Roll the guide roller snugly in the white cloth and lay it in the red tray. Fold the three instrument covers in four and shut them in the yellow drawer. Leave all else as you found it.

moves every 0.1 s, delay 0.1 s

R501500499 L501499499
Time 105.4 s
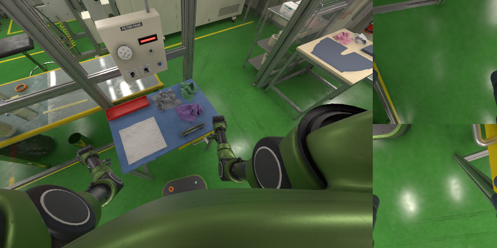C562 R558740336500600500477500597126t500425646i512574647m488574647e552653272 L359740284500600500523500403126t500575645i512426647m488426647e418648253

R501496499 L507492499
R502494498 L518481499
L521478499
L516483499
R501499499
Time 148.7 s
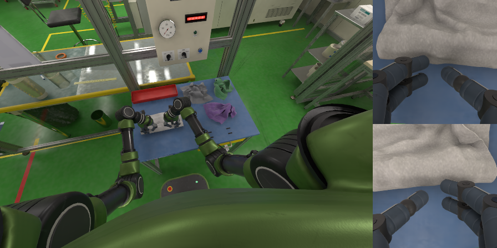C562 R478692349500600500597500524014t500484645i512515647m488515647e539651280 L440692340500600499597500523013t500516645i512485646m488485647e440652253

R500502499 L500501499
L500501499
hold
hold
R501499500
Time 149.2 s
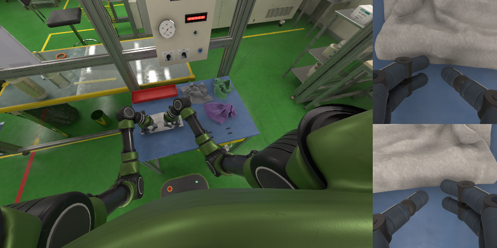C562 R478693349500600500597500524014t500484645i512515647m488515647e539651280 L440693340500600499597500523013t500516645i512485646m488485647e440652253

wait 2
R500500500 L501500500
R500501501 L500501501
R499501502 L500502503501500500500
R499502503 L499502504
R499502504500501499500 L499502504
R500502505 L499502504
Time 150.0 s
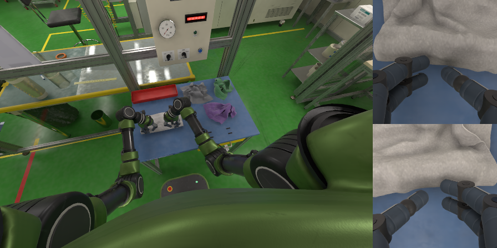C562 R477694350500600500597500523014t500484645i512515646m488515647e538651281 L440693342500600500597500523013t500516645i512486646m488485647e440652254

R499501505 L500502504i500499501
R499501506 L499501505
R499501506i500502501 L499501506i500498502
R499501507 L499501507i500497502
R499500507 L499501507
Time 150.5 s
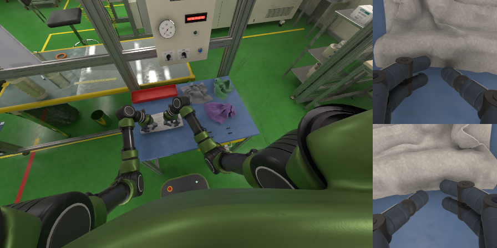C562 R477694353501600500597499523014t500484645i512515646m488515647e537650283 L440693344500600501597500523013t500516645i512487646m488485647e439651257

R498499508 L499501507i500497502
R498500508 L498501507i500497502
R498501509 L498501508i500497502
R499502509 L498501508
R498502509 L498501509
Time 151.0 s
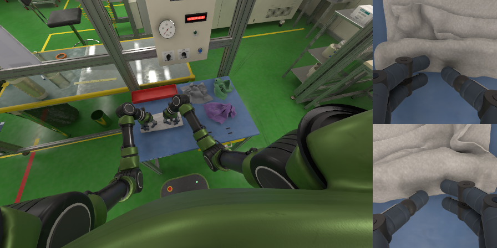C562 R476694357501600501597499523014t500484645i512514646m488515647e535649287 L439693348500600500597500523013t500516645i512485647m488485647e439650260

R498501509 L498501509i500497501
R498501509i500503502 L498501509
R498502509 L498501509
R498502508 L498501509t500502501i500501500
R499502508i500504503 L498501509i500502499
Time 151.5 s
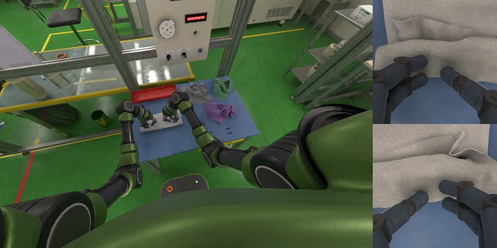C562 R475693361501600501597499523013t500484645i512513646m488515647e534647290 L438693352500600500597500523014t500515645i512483648m488485647e438649264

R499501508i500505503 L498501509
R499502509 L499501509t500502501
R499502509 L499501509
R499502509i500506502 L499501509m500499500
R499502509 L498501509
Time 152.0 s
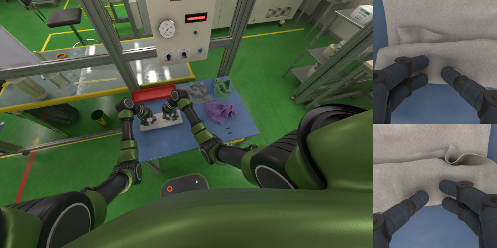C562 R474693365500600501597500523013t500484645i512514647m488515647e532645293 L437693356500600500597500523013t500516646i512485647m488486646e437647268

R499501509t500499501i500506502 L498501509t500502500
R499501508 L498501509
R499501508 L499500509t500501500
R499501508i500500499 L499500509t500499500m500499501
R499502509i500497499 L499501509
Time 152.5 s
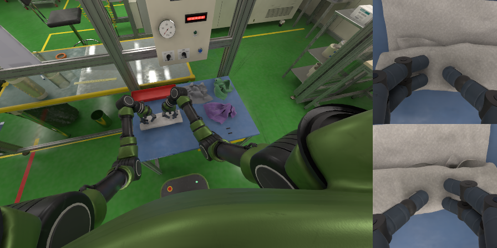C562 R473693368500600500597500523016t500484646i512519649m488515647e531644297 L436693360500600500597500523015t500518646i512485647m488485646e436646271

R499502509i500496499 L498501509
R499501509i500497499 L498501508
R498501508 L498501508
R498501507 L499501508
R498502507m500503501 L499501508
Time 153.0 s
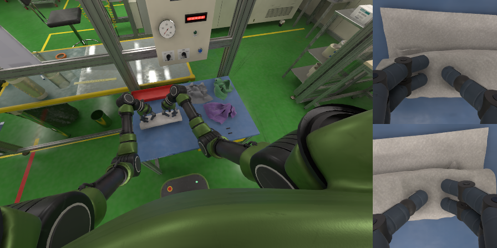C562 R472693372501600500597499523014t500483646i512515647m488513646e530642300 L435694363500600500597500523015t500516646i512485647m488484647e435644275

R499501506t500501499 L499500506
L499500503m500501500
Rm500504502
Rm500505502
hold
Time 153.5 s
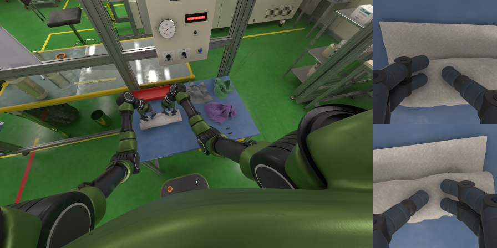C562 R472693374501600500597499523013t500484645i512515647m488513646e529641301 L435694365500600500597500523014t500516646i512485647m488485647e435643276

Rm500505502
hold
hold
Rm500505502
L501500498
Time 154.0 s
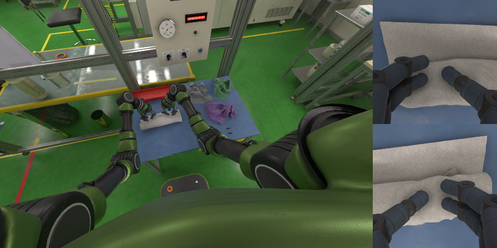C562 R472693374501600500597499523014t500484645i512515647m488514646e529641301 L435694365500600500597500523014t500516646i512485647m488485647e435643276

R501502497500499501500 L502501496
R501501496 L502501494
R502500495m500499500 L502501492
R502499494m500497499 L502501491
R502500492 L503501490
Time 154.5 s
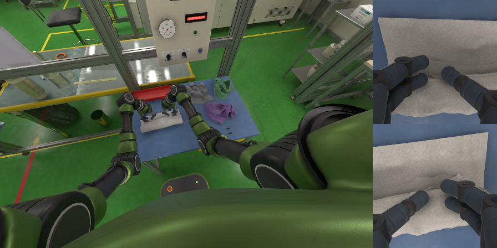C562 R472694373500600500597500523015t500484645i512515647m488517648e530641300 L435695363500600500597500523014t500516646i512485647m488485647e436644274

R502501491 L503500490
R502501490 L503500490
R503502490 L503501489
R503502489 L503501488
R503502488 L503501488
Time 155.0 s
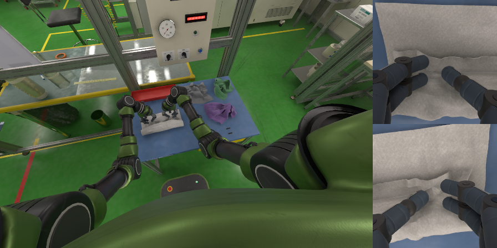C562 R473695369500600500597500523014t500484645i512515647m488516647e531643297 L436695359500600500597500523014t500516646i512485647m488485647e436646270

R503501487 L503501487
R504502486 L503501487
R504502486 L503501487
R504503486 L504502487
R503502486 L504502487
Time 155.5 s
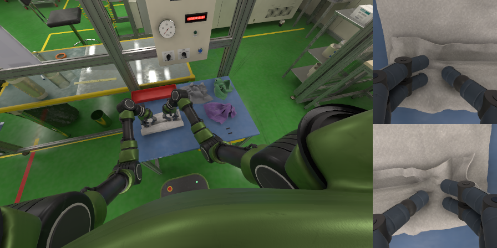C562 R474696364500600500597500523014t500484645i512515647m488516647e533646292 L438696354500600500597500523014t500516646i512485647m488485647e438648265

R503502487 L504502487
R503502486 L503502487
R504502486 L503501487
R504502486 L503502487
R504502486 L503502486
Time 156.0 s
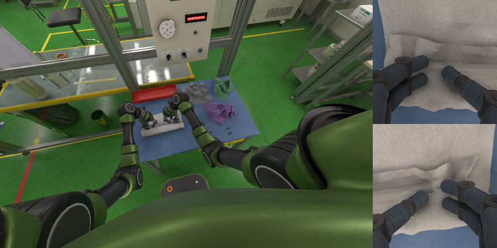C562 R475696359500600500597500523014t500484645i512515647m488515647e535648288 L439697349500600500597500523014t500516646i512485647m488485647e439650260

R503501486 L503502487
R503500486 L504502487m500499500
R503501486 L504501487
R504501487 L503500488m500499500
R504502487 L503501488
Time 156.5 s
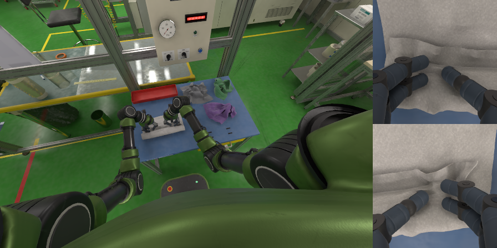C562 R476697354500600500597500523014t500484645i512515647m488515647e537650283 L440697344500600500597500523014t500516646i512485647m488485646e440651255

R503501488 L503501489m500499500
R503502488 L503501489
R502502491m500501500 L502501491
R502501494
hold
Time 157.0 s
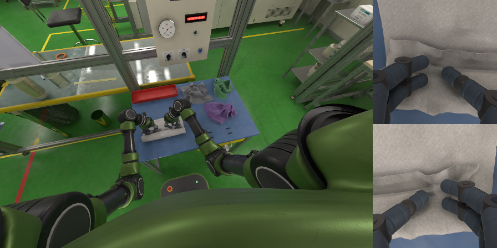C562 R477697350500600500597500523014t500484645i512515647m488515646e539651280 L441698341500600500597500523014t500516646i512485647m488486646e440652252

Lm500498501
hold
hold
R500496499 L500496499
R500493499 L500493499
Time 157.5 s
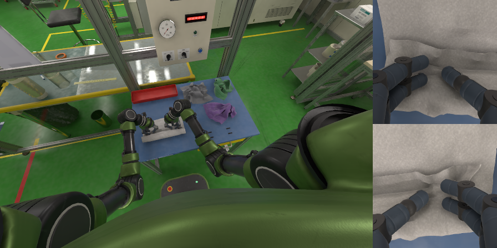C562 R478697349500600500597500523014t500484645i512515647m488515646e539651280 L441698340500600500597500523015t500516646i512485647m488484647e440652252

R500490499 L500490499
R500490498 L500488499m500501500
R501489496 L501488497
R501490494 L502489495
R502491492 L502491492
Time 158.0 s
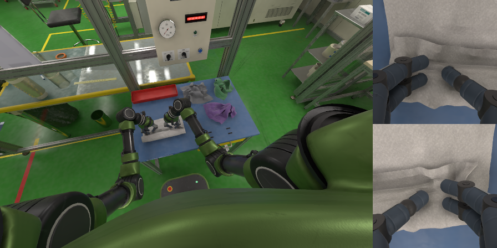C562 R478693349500600500597500523014t500484645i512515647m488515647e539651279 L441694340500600500597500523014t500516646i512485647m488485647e440652252

R502493490499500500500 L503493490
R503496489 L503496489
R503498489 L503498489
R503501490 L502500490
R502502492 L502502492
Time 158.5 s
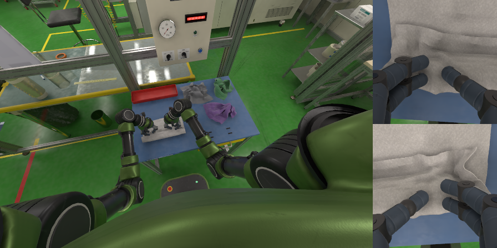C562 R479692345500600499597500523014t500484645i512515647m488515647e540652277 L442692336500600500597500523014t500516646i512485647m488485647e441653248

R501503494 L502503494
R501504496 L501504496
hold
hold
L501501499
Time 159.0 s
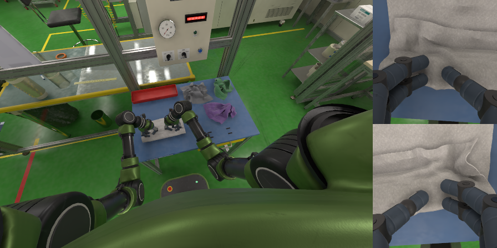C562 R479693344500600499597500523014t500484645i512515647m488515646e541652276 L442693335500600500597500523014t500516646i512485647m488485647e441653247

hold
Rm500500501
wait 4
Lm500499501
R500501499
hold
Rm500501501
hold
Rm500502501 Lm500498501
hold
hold
R501501498m500502500 L500501498
R502501496 L501500495
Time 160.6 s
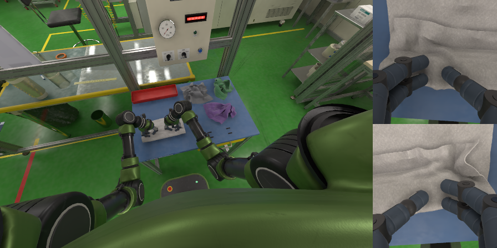C562 R479693344500600499597500523014t500484645i512515647m488515647e541652276 L442693335500600500597500523014t500516646i512485647m488485647e441653247

R502501493501500500500 L501500493
R502500492 L502501492
R502500491 L502501492
R503501491 L502501491499500500500
R503501491 L502501490
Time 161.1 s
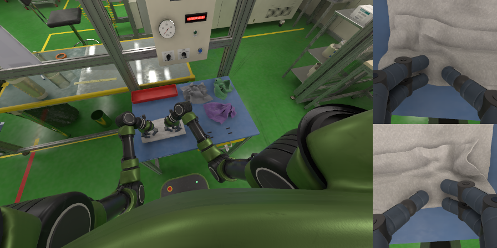C562 R479693341500600500597500523014t500484645i512515647m488515646e542653273 L442693332500600500597500523014t500516646i512485647m488486647e442653245

R503501491m500502502 L502501490m500497501
R503501490t500499501 L502501490
R503501490 L503501489m500497500
R503501489 L503501489
R503502489m500500499 L503501489m500500499
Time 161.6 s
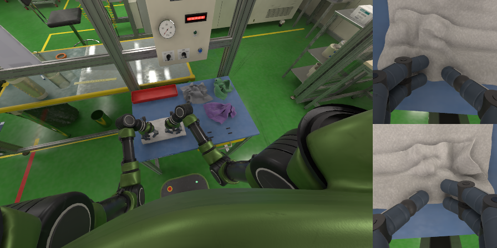C562 R480693338500600500597500523014t500485645i512515647m488517648e544653270 L443693329500600499597500523015t500516646i512485647m488483647e442654241

R503502489m500499499 L502501489m500502500
R503501489m500498499 L502501489m500502500
R503501489t500498501 L502501489
R502501490 L502501489
R502501490 L503501489
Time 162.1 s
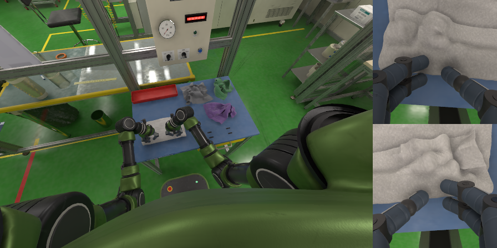C562 R481693333500600500597500523014t500484646i512514646m488515647e546654267 L444693325500600499597500523014t500516646i512485647m488485647e443654237

R502501489 L503501489
R503501489t500500499 L503501489
R503501489 L503501489
R503501490i500502501 L503501489
R502501490t500501500 L503501489
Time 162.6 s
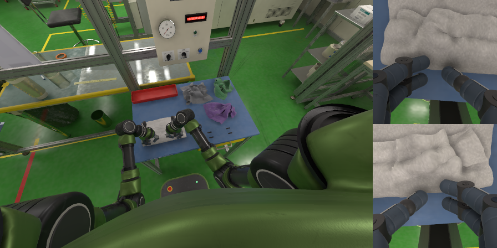C562 R482693329500600500597500523014t500483645i512514646m488515647e548654264 L445693321500600499597500523014t500516646i512486646m488485647e444654233

R502501491 L502501491
hold
Li500498501
hold
Ri500500499
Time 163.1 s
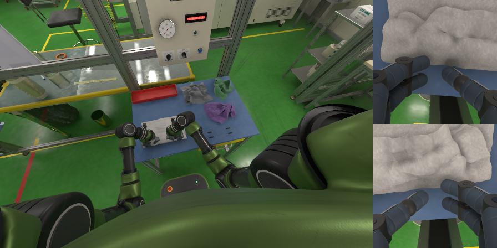C562 R483694327500600500597500523014t500484645i512516647m488515647e549654262 L446693318500600499597500523014t500516646i512486646m488485647e444654231

hold
Ri500499500
hold
Li500497501
hold
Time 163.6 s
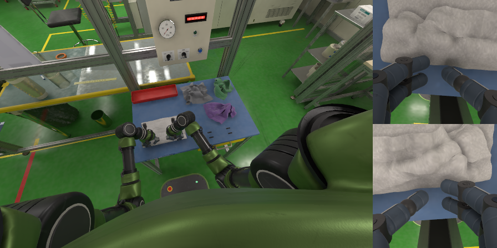C562 R483694327500600500597500523014t500484645i512515647m488515647e549654262 L446693318500600499597500523014t500516646i512485646m488485647e444654231

hold
hold
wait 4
R500495500 L500496500501500500500
R499491502 L500493501i500497502
R498488507499500500500 L499490506500500500500
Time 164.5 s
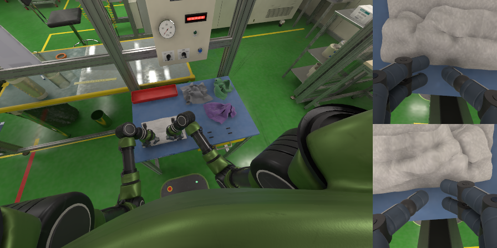C562 R483693327500600500597500523014t500484645i512515647m488515647e549654262 L446693318500600500597500523015t500516646i512484647m488485647e444654231

R498489511498500500500 L498489511498500500500i500501500
R496490518496500499500 L497490518496500499500i500502499
R495493522494500498500 L495492523494500499500
R493494527492500498500 L494495526492500498500
R493497528491500498500 L493497528491500498500
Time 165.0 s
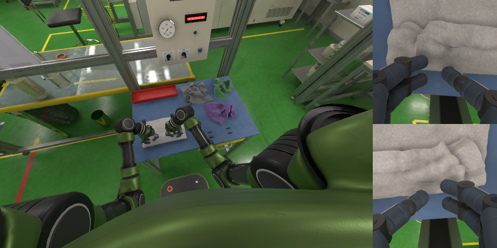C562 R481689333501600495597500523014t500484645i512515647m488515647e543653272 L444689324501600495597500523015t500516646i512484647m488485647e442654242

R493499529490500498500 L493500529490500497500
R494502528489500497500 L494501528490500497500
R494503527489500497500 L494503527489500497500
R495503525489500497500 L495503525489500498500
R496502517 L496502518
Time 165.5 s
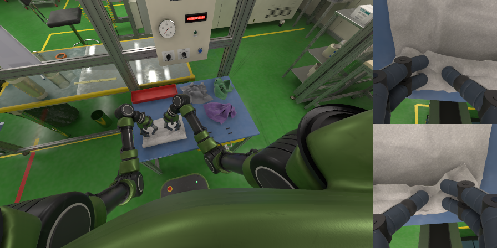C562 R478690344505598480597500523014t500484645i512515647m488515647e535648287 L442690335505598480597500523015t500516646i512484647m488485647e438650261

hold
R500500501
L501499498500500500500
hold
hold
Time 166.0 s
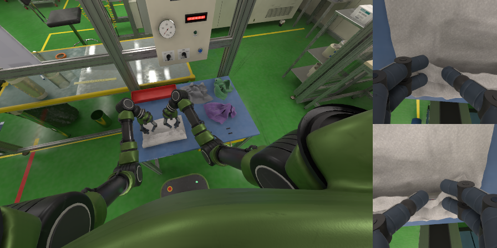C562 R478690348506597475597500523014t500484645i512515647m488515647e534647291 L441690339505597475597500523015t500516646i512484647m488485647e438648265

hold
hold
R502501493 L501501493
R503503487 L503502486
R504505482 L504504482
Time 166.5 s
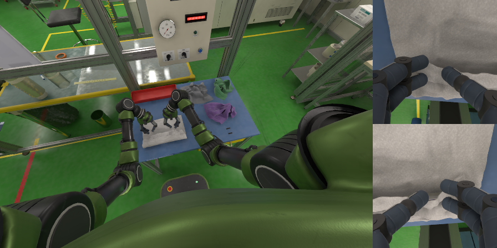C562 R478690347506597475597500523014t500484645i512515647m488515647e534647289 L441691338506597475597500523015t500516646i512484647m488485647e438649263

R504505483499500500500 L504504483
R503506487 L503506487500500499500
R503507491 L502507492
R502508495 L501508496
R501508498 L501508498
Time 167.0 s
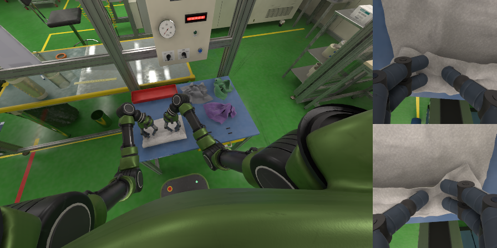C562 R479693342506596474597500523014t500484645i512515647m488515647e536649285 L442693333506597475597500523015t500516646i512484647m488485647e439650258

R500508500 L500508499
R500508501 L500508500
R500508502 L500508502
R500508502 L500507502
R500508502 L500507502
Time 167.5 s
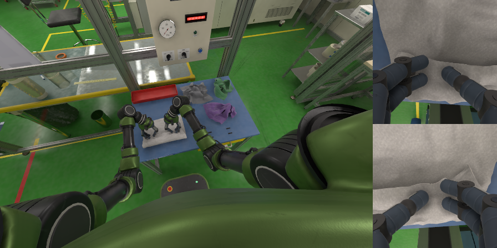C562 R479697342506596474597500523014t500484645i512515647m488515647e536649286 L442697333506597475597500523015t500516646i512484647m488485647e439650259

R500507502 L500508502
R500507501 L500508502
R500508501 L500508501
R500507500 L500507500
R500507499 L500506499
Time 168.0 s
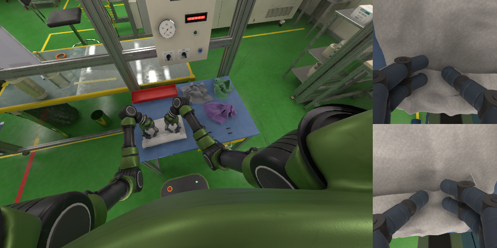C562 R479700343506596474597500523014t500484645i512515647m488515647e536649286 L442700334507597475597499523015t500516646i512484647m488485647e439650259

R501505498 L501505498
hold
R501501497 L501502497
R501500497 L501500497
hold
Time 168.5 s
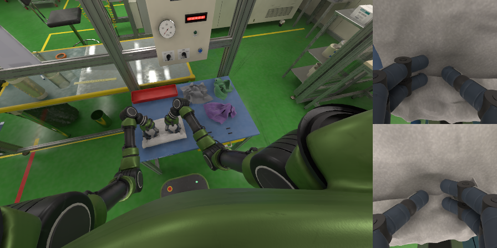C562 R479702342506596474597500523014t500484645i512515647m488515647e536649286 L442702333506597475597500523015t500516646i512484647m488485647e439650258

hold
hold
L500500499
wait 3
R500498502 L500498502
R499497505m500500499 L500496505500500501500
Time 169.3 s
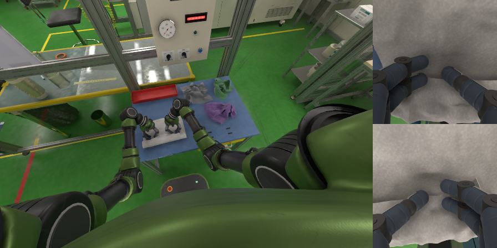C562 R479702342506596474597500523014t500484645i512515647m488515647e536649286 L442702333506597475597500523015t500516646i512484647m488485647e439650258

R499494507501501501500 L499493507
R499491506 L499490507
R499487503503501501500m500501500 L499486504502500501500
R500482500504500501500 L500482501504500501500
R501479496505500501500m500500501 L501479497506500501500
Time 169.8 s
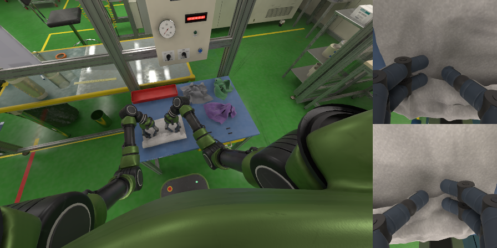C562 R479699345505597476597501522014t500484645i512515647m488515646e536649286 L442699336505597476597500523015t500516646i512484647m488485647e439650260

R502478493506500501500 L502478493506500501500
R503480489507500501500 L503480488507500502500
R504483485508500502500 L504483484508500502500
R505488479509500502500 L505487479509500502500
R506491475510500503500 L506491476510500502500
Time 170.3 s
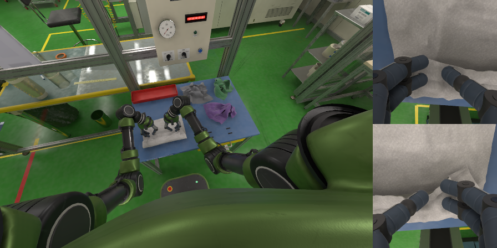C562 R479691341503599486597500523014t500484645i512515647m488515647e539651279 L442691332503599486597500523015t500516646i512484647m488485647e441652251

R507495472511500503500 L507495473510500503500
R507498473510500503500 L507498473510500503500
R506501476508500502500 L506501476508500502500
R505504481 L505504480
R504506485 L504507485
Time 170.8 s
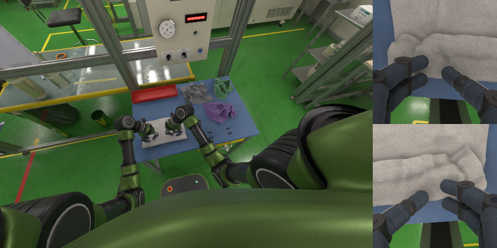C562 R482690332499600499597501523014t500484645i512515647m488515647e547654266 L445689323500600499597500523015t500516646i512484647m488485647e444654236

R503508488 L503508488
R502506492 L502506492
hold
hold
hold
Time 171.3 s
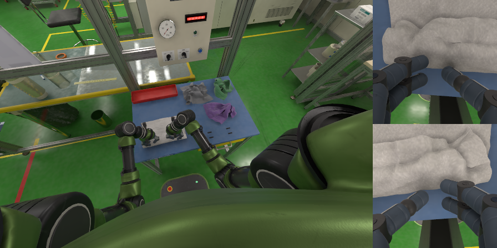C562 R483692328499600500597501523014t500484645i512515647m488515647e549654263 L446692319500600500597500523015t500516646i512484647m488485647e444654232

hold
R500501500 L500501500
R500502501500499499500 L500502500
R499503502 L500503500
R499503502
hold
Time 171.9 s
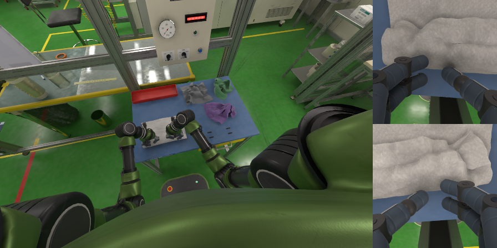C562 R482693329500600500597500523014t500484645i512514647m488515647e548654264 L445693319500600500597500523015t500516646i512484647m488485647e444654232

L501501499
Ri500501500 Li500501500
hold
L500500499
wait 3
R500501500 L501501499i500499500
Ri500501501
hold
hold
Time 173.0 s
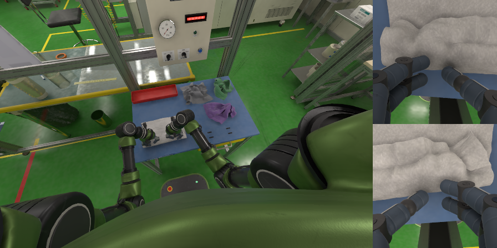C562 R482693329500600500597500523014t500484645i512514646m488515647e548654264 L446693319500600500597500523014t500516646i512486646m488485647e444654232

R501501499i500502501
hold
Li500498501
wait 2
R500501500 L500500501
R500501502 L499501503
R499501504 L498501506
R499501505i500503502 L498501507i500497501
R499501505 L498500508
